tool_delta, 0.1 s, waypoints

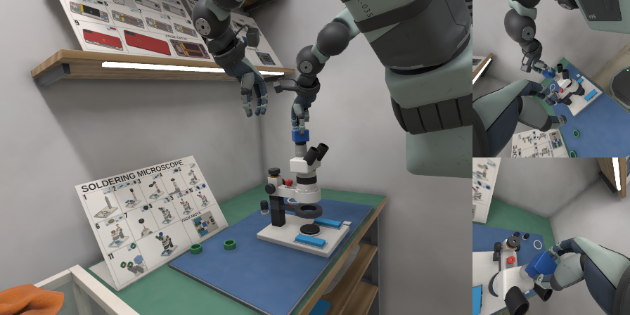R 177 78 771, -1 100 0, 0 0 100, 37, tips 14 13 105, 20 63 105, 6 63 105, -9 37 47. L 41 6 594, 1 100 0, -59 1 -81, 30, tips 12 -18 105, 20 -60 105, 5 -61 105, -9 -34 55. Base. Camera 420, -2 18 98, 99 11 0

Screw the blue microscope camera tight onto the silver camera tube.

R500499500500500496502t500499500i500501500m500501500r500499500 L500500500500500500501t500500500i500500500m500500500r500500500 B500500500
